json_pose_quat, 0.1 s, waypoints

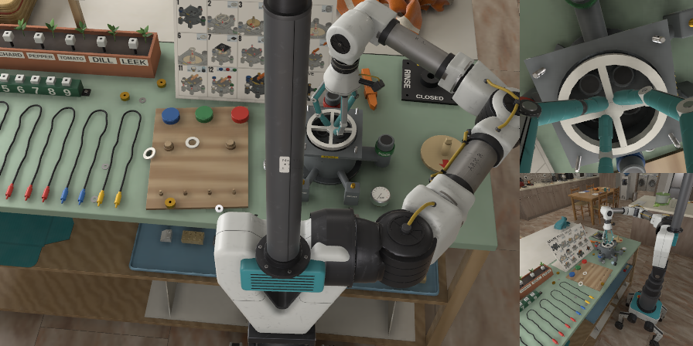R 522 -120 126, -3 4 -100, -66 75 5, 11, tips 0 -4 198, 13 7 199, -14 7 199. Base. Camera -519 -12 1411, 57 4 -82, 4 -100 -2
{"arm": {"position": [0.522, -0.120, 0.126], "rotation": [0.005, 0.350, -0.936, -0.023], "gripper": 0.011, "thumb": [0.000, -0.004, 0.198], "index": [0.013, 0.007, 0.199], "middle": [-0.014, 0.007, 0.199]}, "base": [0.000, 0.000, 0.000]}

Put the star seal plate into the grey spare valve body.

{"arm": {"position": [0.522, -0.120, 0.122], "rotation": [0.004, 0.351, -0.936, -0.020], "gripper": 0.000, "thumb": [0.000, 0.006, 0.194], "index": [-0.010, -0.002, 0.189], "middle": [0.008, -0.002, 0.190]}, "base": [0.000, 0.001, 0.000]}
